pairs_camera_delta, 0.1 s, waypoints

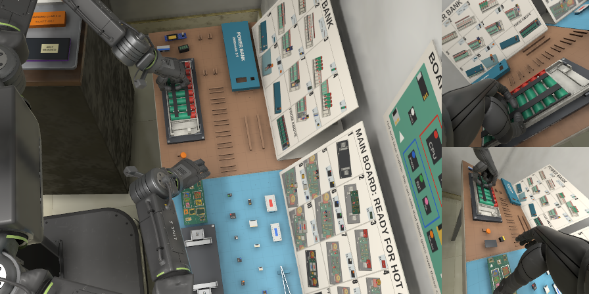R -89 81 1278, -1 40 92, 65 -69 31, 81, tips 13 -10 103, 18 89 104, 3 90 105, -10 90 102, -24 88 86. L -127 -156 1440, -4 50 86, -97 17 -15, 4, tips 14 -27 91, 16 -48 92, 5 -37 54, -9 -35 48, -18 -35 44. Base. Camera 2140, 1 -40 -92

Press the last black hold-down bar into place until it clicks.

R: position x=+0 y=+0 z=+0 rotation rx=-0.1 ry=-0.3 rz=-0.8 thumb thumb_x=+0 thumb_y=+0 thumb_z=+0 index index_x=+0 index_y=+0 index_z=+0 middle middle_x=+0 middle_y=+0 middle_z=+0 ring ring_x=+0 ring_y=+0 ring_z=+0 little little_x=+0 little_y=+0 little_z=+0 | L: position x=+1 y=+0 z=+0 rotation rx=+0.0 ry=+0.0 rz=-0.5 grip=+4 thumb thumb_x=+0 thumb_y=+2 thumb_z=+0 index index_x=-1 index_y=-5 index_z=+0 middle middle_x=+0 middle_y=+1 middle_z=+7 ring ring_x=+0 ring_y=+0 ring_z=+3 little little_x=+0 little_y=+2 little_z=+3 | base forward=+0 left=+0 turn_left=+0.0
